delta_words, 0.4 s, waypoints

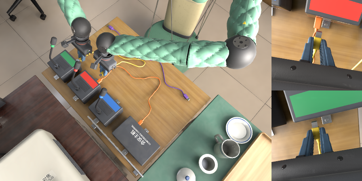R -267 967 554, -19 96 -19, -69 0 72, 15. L -141 932 453, -17 97 -17, -70 0 72, 15. Camera 1017, 2 93 35, 100 -2 0

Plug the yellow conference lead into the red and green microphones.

R left 8 near 8 tipaway 0 close 15 L right 0 close 15
